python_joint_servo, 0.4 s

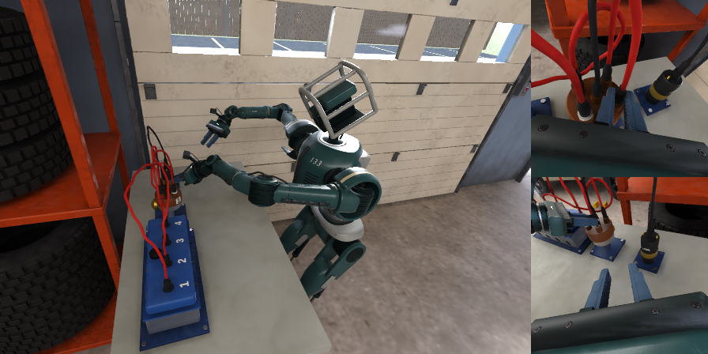R joints 89 102 -84 113 -57 44 -36, 446 -399 233, 70 49 -53, 57 -82 0, 29. L joints 96 -8 -105 68 -135 44 73, 604 -203 177, 73 -44 -52, -52 -86 -1, 15. Torso joints 358. Base. Camera 603 813 839, -31 -78 -54, -95 31 8
right.servo_j([1.560, 1.782, -1.466, 1.968, -1.001, 0.760, -0.634])
right.gripper.move(0.029)
left.servo_j([1.683, -0.142, -1.826, 1.188, -2.356, 0.773, 1.281])
left.gripper.move(0.015)
torso.move(0.358)
base.move(0.000, 0.000, 0.000)

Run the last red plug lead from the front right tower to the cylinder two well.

right.servo_j([1.561, 1.780, -1.465, 1.966, -1.001, 0.760, -0.633])
left.servo_j([1.674, -0.143, -1.831, 1.183, -2.355, 0.771, 1.279])
left.gripper.move(0.000)
